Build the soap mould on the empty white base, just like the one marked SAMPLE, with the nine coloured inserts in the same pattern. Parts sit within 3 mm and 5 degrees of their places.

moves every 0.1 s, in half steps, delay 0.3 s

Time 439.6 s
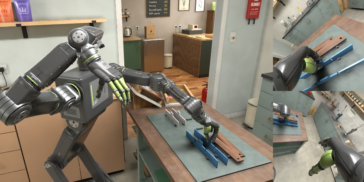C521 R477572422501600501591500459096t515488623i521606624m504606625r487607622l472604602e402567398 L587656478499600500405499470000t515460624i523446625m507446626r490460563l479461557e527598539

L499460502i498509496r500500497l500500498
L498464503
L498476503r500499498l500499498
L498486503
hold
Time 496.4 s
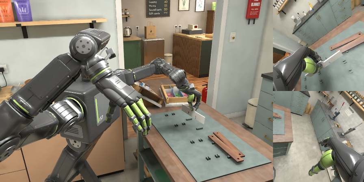C521 R492572376501600501592500460096t515488623i521606624m504606625r487607622l472604602e417567352 L579628519500600501411500454000t515461624i523447625m505447625r490457556l478458551e531586579

L547496591503472499500e483500518
L540496596504472498500m500510495e483504518
L533498599504472498500e480502520
L526500601504474498500
L519498601503474499500
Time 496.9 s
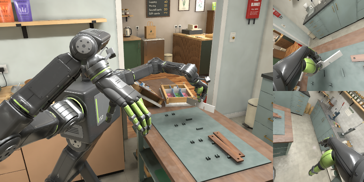C521 R492571377501600501592500460096t515488623i521606624m504606625r487607622l472604602e417567352 L592627541500600503425502433000t515461624i523447625m506447625r490457556l478458551e526587584

L514496603503474499500
L507496605504474498500
L501498604506474499500
L494498604504476501500
L489496603503476499500
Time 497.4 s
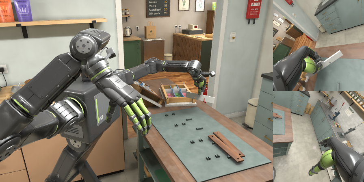C521 R492571377501600501592500460096t515488623i521606624m504606625r487607622l472604602e417567352 L598627570499600505444504417000t515461624i523447625m506447625r490457556l478458551e520589589

L483496602503476499500
L476498602503476499500
L471498601503476499500
L466498598503478499500
L460500596504478501500
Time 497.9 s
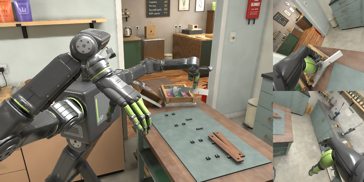C521 R492571377501600501592500460096t515488623i521606624m504606625r487607622l472604602e417567352 L594627599497600507465506406000t515461624i523447625m506447625r490457556l478458551e514590594

L456504596503478502500
L454510592502478501500
L451518588503480499500
L455530576503484499500
L460540560502486501500
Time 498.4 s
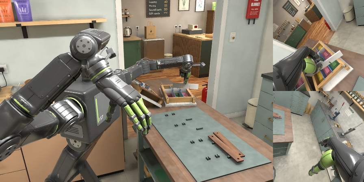C521 R492571377501600501592500460096t515488623i521606624m504606625r487607622l472604602e417567352 L584629626494600508486507401000t515461624i523447625m506447625r490457556l478458551e506592598

L474538536502490501500
L488526514
L497512501
L497502498
hold
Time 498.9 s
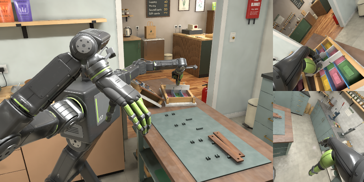C521 R492571377501600501592500460096t515488623i521606624m504606625r487607622l472604602e417567352 L576639640493599508496508400000t515461624i523447625m506447625r490457556l478458551e502593600

hold
hold
hold
hold
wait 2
L498496496
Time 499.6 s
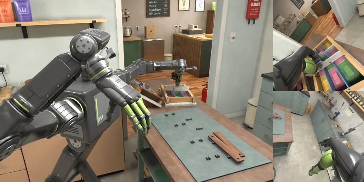C521 R492571377501600501592500460096t515488623i521606624m504606625r487607622l472604602e417567352 L576639640493599509496508400000t515461624i523447625m506447625r490457556l478458551e501593601

L499496494
hold
hold
hold
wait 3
L498498499
